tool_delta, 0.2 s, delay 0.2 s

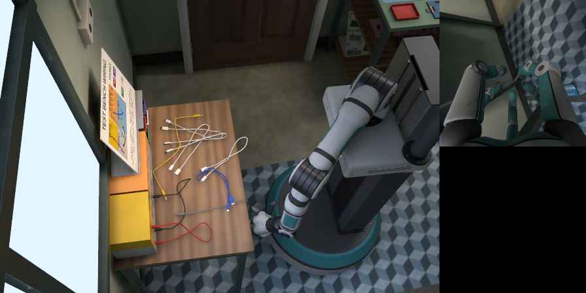R 110 1777 638, -59 74 33, 9 46 -88, 46, tips 0 -31 146, 30 -9 147, 18 25 147, -18 25 147, -29 -9 147. Base. Camera 2360, 0 87 50, 100 0 0

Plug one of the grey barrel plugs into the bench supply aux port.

R497497506500500500499i500500500m500500500r501500500l500500500 B500500500
